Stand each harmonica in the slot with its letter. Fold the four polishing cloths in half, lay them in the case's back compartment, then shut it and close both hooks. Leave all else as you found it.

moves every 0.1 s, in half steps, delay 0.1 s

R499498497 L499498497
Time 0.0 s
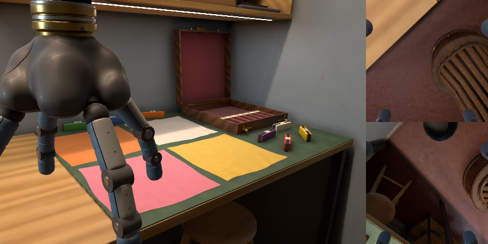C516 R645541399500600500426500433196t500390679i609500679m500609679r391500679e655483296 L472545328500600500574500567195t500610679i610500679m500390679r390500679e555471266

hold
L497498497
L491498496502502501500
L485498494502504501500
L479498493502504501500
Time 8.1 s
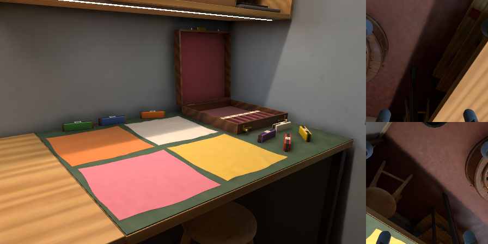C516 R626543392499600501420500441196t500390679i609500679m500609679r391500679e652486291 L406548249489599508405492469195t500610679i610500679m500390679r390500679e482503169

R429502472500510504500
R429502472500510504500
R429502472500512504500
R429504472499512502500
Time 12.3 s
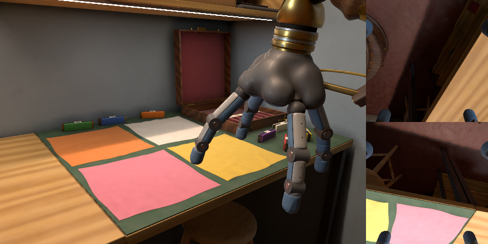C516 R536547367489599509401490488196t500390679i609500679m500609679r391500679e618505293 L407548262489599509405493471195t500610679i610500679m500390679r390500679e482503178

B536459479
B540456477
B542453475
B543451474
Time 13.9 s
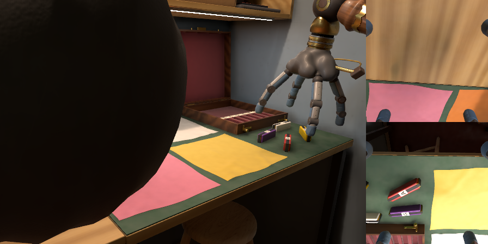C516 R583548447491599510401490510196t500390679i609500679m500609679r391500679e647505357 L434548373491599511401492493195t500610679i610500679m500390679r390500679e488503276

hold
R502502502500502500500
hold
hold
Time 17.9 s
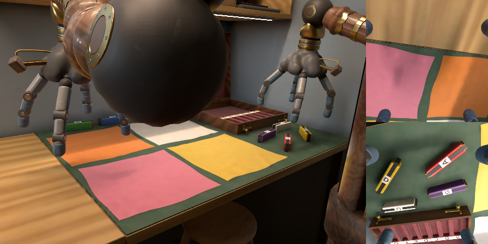C516 R590550479494599512405491530181t500400679i600500679m500600679r400500679e655505390 L443548408492599511401492493195t500610679i610500679m500390679r390500679e497503311

R499504494500510500500i495500500m500495500r505500500
R499504494500512502500t500502500i495500500m500495500r505500500
R499504494500512502500t500501500i495500500m500495500r505500500
R499504492500512500500t500504500i495500500m500495500r505500500
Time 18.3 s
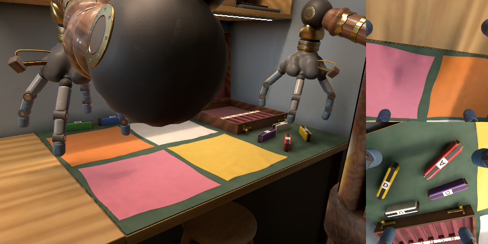C516 R590551478495599512408490539170t500405679i594500679m500594679r406500679e655505389 L443548408492599511401492493195t500610679i610500679m500390679r390500679e497503311

R499504492502512500500t500503500i495500500m500495500r505500500
R499504494502512500500t500505500i495500500m500495500r505500500
R497504493500512500500t500503500i495500500m500495500r505500500
R497504491500512500500t500505500i495500500m500495500r505500500
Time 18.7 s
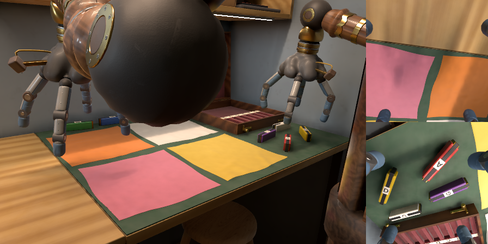C516 R589552477496599514412490547159t500410679i588500679m500588679r412500679e655505387 L443548408492599511401492493195t500610679i610500679m500390679r390500679e497503311

R499502494500512500500t500503500i495500500m500495500r505500500
R499502494500512500500t500505500i495500500m500495500r505500500
R499504492500510500500i495500500m500495500r505500500
R499504492500510500500t500506500i495500500m500495500r505500500
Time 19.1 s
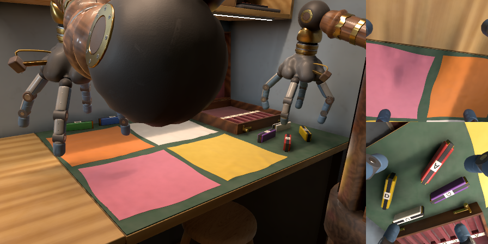C516 R589553475497599514417490555148t500415679i582500679m500582679r418500679e655505387 L443548408492599511401492493195t500610679i610500679m500390679r390500679e497503311

R499504494500512500500t500503500i496500500m500496500r504500500
R499504494500512500500t500505500i495500500m500495500r505500500
R499504494500512500500i495500500m500495500r505500500
R499504492500512500500t500506500i495500500m500495500r505500500
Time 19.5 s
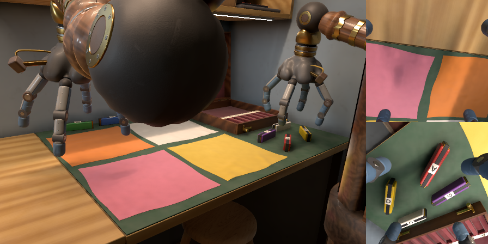C516 R588554474499599514422490562137t500420679i577500679m500577679r423500679e654505386 L443548408492599511401492493195t500610679i610500679m500390679r390500679e497503311

R499504492500512500500t500503500i496500500m500496500r504500500
R499504494500512500500t500505500i495500500m500495500r505500500
R499504494500512502500t500505500
R499504494500512502500i495500500m500495500r505500500
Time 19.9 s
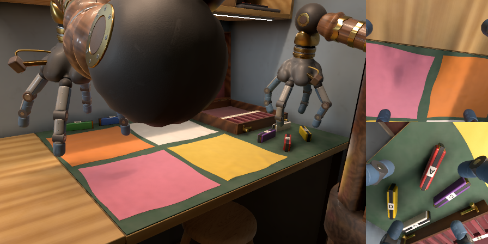C516 R587555473500599514429490569126t500426679i571500679m500571679r429500679e654505385 L443548408492599511401492493195t500610679i610500679m500390679r390500679e497503311

R499504492500512500500t500505500i495500500m500495500r505500500
R499504492500512500500t500505500i495500500m500495500r505500500
R499504494500512500500t500505500i495500500m500495500r505500500
R499504494500512500500t500505500i495500500m500495500r505500500
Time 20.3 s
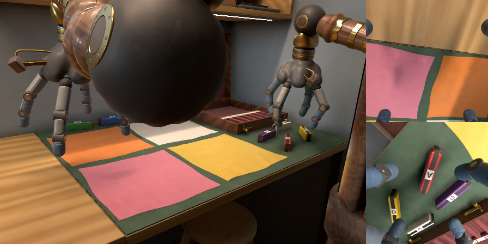C516 R587556471501599514436490576114t500432679i566500679m500566679r434500679e653505384 L443548408492599511401492493195t500610679i610500679m500390679r390500679e497503311

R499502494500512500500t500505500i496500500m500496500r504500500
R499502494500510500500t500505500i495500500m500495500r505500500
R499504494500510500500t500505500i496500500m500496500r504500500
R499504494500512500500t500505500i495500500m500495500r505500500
